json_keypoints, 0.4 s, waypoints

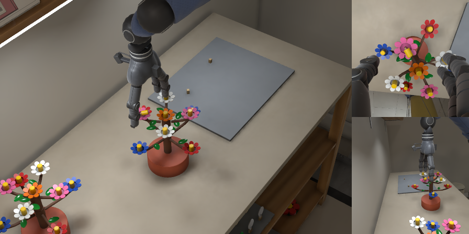R 838 87 257, -2 -4 -100, -17 -98 4, 117, tips 0 -71 183, 15 71 184, -15 65 185. Base. Camera 306 1153 1390, 27 -65 -71, -93 -36 -3
{"arm": {"points": [840.5, 92.0, 376.6, 849.8, 154.3, 253.7, 826.6, 19.7, 259.7], "thumb": [0.0, -71.0, 183.3], "index": [15.2, 70.9, 184.2], "middle": [-15.2, 65.5, 184.8]}, "base": [0.0, 0.0, 0.000]}

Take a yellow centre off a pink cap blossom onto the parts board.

{"arm": {"points": [840.4, 92.0, 376.7, 852.7, 171.8, 253.0, 823.5, 2.2, 260.6], "thumb": [0.0, -90.2, 176.5], "index": [15.2, 88.4, 178.0], "middle": [-15.2, 88.2, 178.0]}}
